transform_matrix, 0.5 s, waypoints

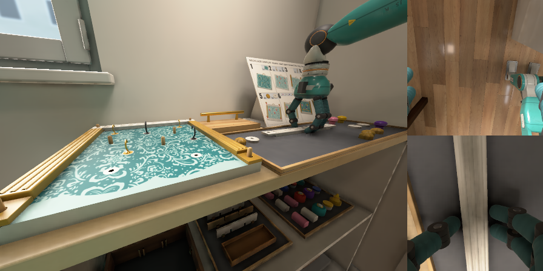R 443 -490 822, 0 0 -100, -100 4 0, 31, tips 0 -25 146, 12 23 147, -12 23 147. L 330 396 954, -2 8 -100, 2 -100 -8, 126, tips 0 75 145, 12 -74 147, -12 -74 147. Base. Head -23 17. Camera 178 -36 922, 88 -37 -30, -39 -92 0
right matrix: -0.038 -0.999 -0.002 0.443 -0.999 0.038 -0.002 -0.490 0.002 0.002 -1.000 0.822; gripper: 0.031; thumb: 0.000 -0.025 0.146; index: 0.012 0.023 0.147; middle: -0.012 0.023 0.147
left matrix: 1.000 0.023 -0.017 0.330 0.024 -0.997 0.075 0.396 -0.015 -0.076 -0.997 0.954; gripper: 0.126; thumb: 0.000 0.075 0.145; index: 0.012 -0.074 0.147; middle: -0.012 -0.074 0.147
base: 0.000 0.000 0.000
head: -0.399 0.299

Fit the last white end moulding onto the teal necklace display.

right matrix: -0.030 -1.000 -0.001 0.443 -1.000 0.030 -0.002 -0.490 0.002 0.001 -1.000 0.822; gripper: 0.010; thumb: 0.000 -0.013 0.142; index: 0.012 0.013 0.145; middle: -0.012 0.014 0.144
left matrix: 1.000 0.024 -0.014 0.330 0.025 -0.998 0.062 0.396 -0.012 -0.063 -0.998 0.954
base: 0.000 0.000 0.001
head: -0.396 0.300
